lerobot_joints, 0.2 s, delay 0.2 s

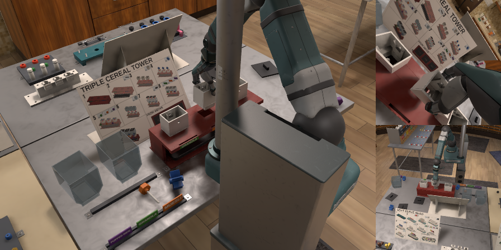R joints -72 37 104 16 -17, 220 515 1013, 10 -27 -96, 6 96 -27, 57, tips 14 12 124, 21 85 126, 5 84 125. Torso joints 763. Base. Camera -562 -256 1811, 50 56 -66, 73 -69 -4
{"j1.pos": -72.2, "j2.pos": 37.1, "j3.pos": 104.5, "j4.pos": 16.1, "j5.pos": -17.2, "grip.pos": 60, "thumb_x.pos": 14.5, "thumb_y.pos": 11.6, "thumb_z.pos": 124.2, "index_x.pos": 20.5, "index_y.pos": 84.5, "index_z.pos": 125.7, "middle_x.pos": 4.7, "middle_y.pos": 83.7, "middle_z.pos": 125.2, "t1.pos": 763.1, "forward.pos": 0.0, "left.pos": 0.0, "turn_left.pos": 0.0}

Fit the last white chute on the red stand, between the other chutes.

{"j1.pos": -72.5, "j2.pos": 39.1, "j3.pos": 104.5, "j4.pos": 13.8, "j5.pos": -16.8, "grip.pos": 44, "thumb_x.pos": 14.3, "thumb_y.pos": 28.6, "thumb_z.pos": 122.2, "index_x.pos": 20.7, "index_y.pos": 71.1, "index_z.pos": 124.7, "middle_x.pos": 5.1, "middle_y.pos": 74.6, "middle_z.pos": 123.2, "t1.pos": 763.1, "forward.pos": -0.1, "left.pos": 0.0, "turn_left.pos": 0.0}
